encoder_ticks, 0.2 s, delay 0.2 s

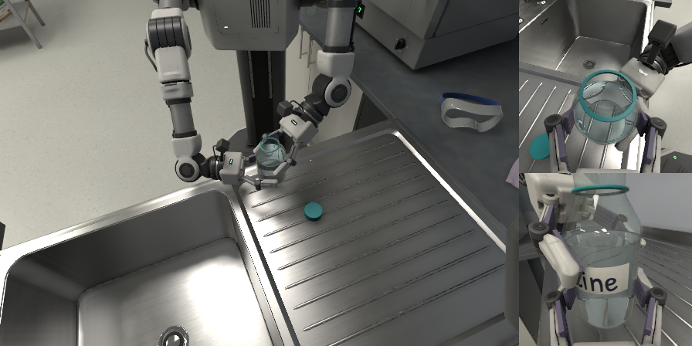R joints 99 -18 60 104 -83 38, 639 139 90, -3 100 0, 100 3 0, 70. L joints 134 2 110 113 -42 26, 644 124 130, 55 -61 -56, -74 -67 0, 70. Torso joints 672. Camera 1077 194 685, -58 -13 -81, -13 99 -6
3180,1847,2735,3234,1108,2480,70,3574,2066,3297,3333,1574,2344,70,672

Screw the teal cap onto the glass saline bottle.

3180,1846,2736,3235,1107,2477,60,3573,2065,3296,3333,1573,2346,96,673
